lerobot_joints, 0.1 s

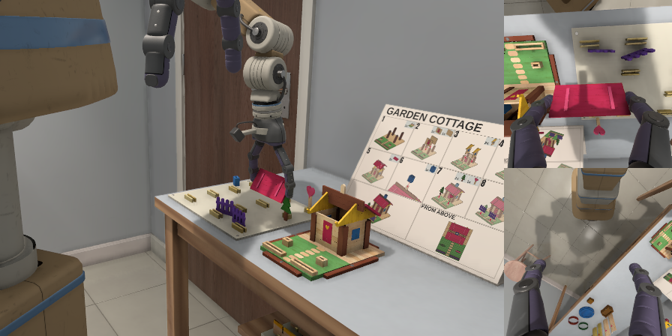R joints 131 -1 -108 93 -69 39 95, 346 -50 386, 0 0 -100, 0 100 0, 126, tips 0 -74 146, 0 74 147. L joints 45 87 -79 109 -56 -19 73, 234 526 93, 6 8 -99, -82 58 -1, 108, tips 0 64 146, 0 -60 147. Torso joints 625. Base. Camera 536 -445 417, -32 91 -28, 94 34 3
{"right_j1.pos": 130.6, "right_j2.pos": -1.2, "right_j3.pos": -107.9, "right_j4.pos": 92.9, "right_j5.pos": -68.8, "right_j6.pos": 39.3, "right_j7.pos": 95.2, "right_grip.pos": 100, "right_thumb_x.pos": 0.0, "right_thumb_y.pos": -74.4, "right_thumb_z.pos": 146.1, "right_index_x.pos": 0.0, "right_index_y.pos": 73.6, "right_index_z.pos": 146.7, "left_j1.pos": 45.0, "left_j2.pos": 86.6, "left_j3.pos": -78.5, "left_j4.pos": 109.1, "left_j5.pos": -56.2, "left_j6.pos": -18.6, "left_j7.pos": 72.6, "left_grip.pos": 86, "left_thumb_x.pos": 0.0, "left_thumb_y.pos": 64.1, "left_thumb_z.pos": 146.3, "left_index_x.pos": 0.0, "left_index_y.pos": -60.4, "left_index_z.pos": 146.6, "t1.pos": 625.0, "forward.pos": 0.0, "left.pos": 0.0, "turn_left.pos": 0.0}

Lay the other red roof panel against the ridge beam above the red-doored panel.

{"right_j1.pos": 130.6, "right_j2.pos": -1.2, "right_j3.pos": -107.8, "right_j4.pos": 93.0, "right_j5.pos": -68.8, "right_j6.pos": 39.3, "right_j7.pos": 95.2, "right_grip.pos": 100, "right_thumb_x.pos": 0.0, "right_thumb_y.pos": -74.4, "right_thumb_z.pos": 146.1, "right_index_x.pos": 0.0, "right_index_y.pos": 73.6, "right_index_z.pos": 146.8, "left_j1.pos": 52.0, "left_j2.pos": 75.7, "left_j3.pos": -73.4, "left_j4.pos": 96.6, "left_j5.pos": -71.1, "left_j6.pos": -9.9, "left_j7.pos": 72.4, "left_grip.pos": 74, "left_thumb_x.pos": 0.0, "left_thumb_y.pos": 55.9, "left_thumb_z.pos": 147.7, "left_index_x.pos": 0.0, "left_index_y.pos": -48.6, "left_index_z.pos": 148.5, "t1.pos": 625.0, "forward.pos": 0.2, "left.pos": -0.1, "turn_left.pos": 0.0}
